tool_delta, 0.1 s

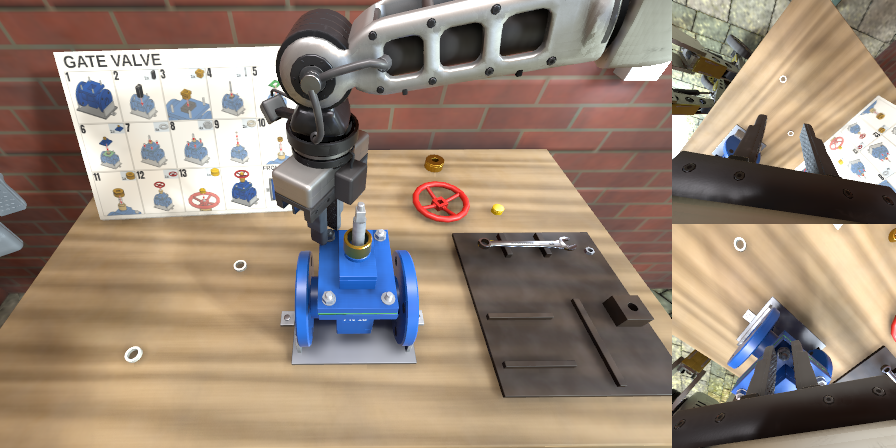R -13 318 274, 0 100 0, 56 0 83, 20. L -284 203 183, 0 100 0, -50 0 87, 43. Base. Head 0 49. Camera 476, 0 75 66, 100 0 0

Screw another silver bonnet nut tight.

R499497500500500444500 L500500500
